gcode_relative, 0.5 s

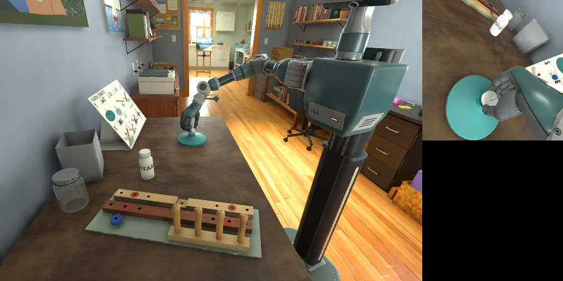R 373 -537 853, 3 -3 -100, 87 50 1, 30, tips 16 24 126, 21 69 126, 3 69 127, -12 82 122, -28 84 110. Base. Camera 712 452 1318, -37 -81 -46, -91 40 3

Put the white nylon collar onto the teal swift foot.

G91 G1 X0.4 Y-0.2 Z-7.6 A0.0 B0.0 C0.0 S15.4
